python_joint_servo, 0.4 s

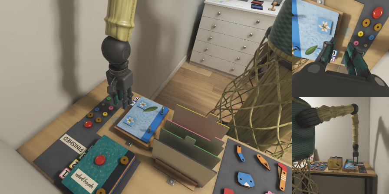R joints 114 7 9 98 -35 -20 -4, 728 -207 899, -1 0 -100, 56 -83 0, 34. Torso joints 846. Base. Camera 834 220 1375, -31 -62 -72, -91 42 3
arm.servo_j([1.994, 0.129, 0.154, 1.715, -0.608, -0.351, -0.067])
arm.gripper.move(0.034)
torso.move(0.846)
base.move(0.000, 0.000, 0.000)

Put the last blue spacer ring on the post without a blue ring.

arm.servo_j([1.894, 0.228, 0.207, 1.480, -0.604, -0.496, -0.198])
